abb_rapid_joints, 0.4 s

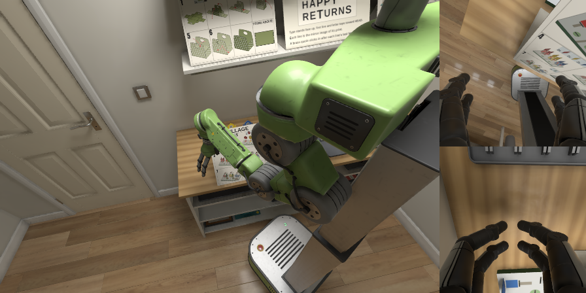R joints 29 1 53 41 141 116 -43, 492 -424 115, 0 0 -100, -91 42 0, 14, tips 18 -15 146, 18 15 147, -18 15 147, -18 -15 147. L joints 4 -45 89 66 56 -142 142, 404 218 220, 0 0 -100, 0 -100 0, 126, tips 18 74 147, 18 -74 147, -18 -74 147, -18 74 147. Torso joints 830. Base. Camera -106 486 932, 59 -36 -73, -60 -79 -10
T_ROB_R: MoveAbsJ [28.9,1.4,52.7,40.5,141.2,116.4,-42.6], vmax, fine, tool0;
T_ROB_R: g_MoveTo 14.4;
T_ROB_R: Set_thumb [18.5,-15.2,146.1];
T_ROB_R: Set_index [18.4,15.2,147.0];
T_ROB_R: Set_middle [-18.4,15.1,147.0];
T_ROB_R: Set_ring [-18.4,-15.0,147.0];
T_ROB_L: MoveAbsJ [3.7,-45.0,88.8,66.3,55.5,-142.1,141.8], vmax, fine, tool0;
T_ROB_L: g_MoveTo 126.1;
T_ROB_L: Set_thumb [18.4,74.0,146.6];
T_ROB_L: Set_index [18.4,-74.1,146.5];
T_ROB_L: Set_middle [-18.4,-74.1,146.5];
T_ROB_L: Set_ring [-18.4,74.1,146.5];
Set_torso [829.8];
Set_base [0.0,0.0,0.0];

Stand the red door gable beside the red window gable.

T_ROB_R: MoveAbsJ [41.1,-0.8,54.5,40.8,141.2,116.0,-53.8], vmax, fine, tool0;
T_ROB_R: g_MoveTo 14.1;
T_ROB_R: Set_thumb [18.5,-14.3,146.1];
T_ROB_R: Set_ring [-18.4,-14.9,147.0];
T_ROB_L: MoveAbsJ [3.6,-44.9,88.8,66.1,55.5,-142.1,141.9], vmax, fine, tool0;
Set_base [0.1,0.1,0.0];
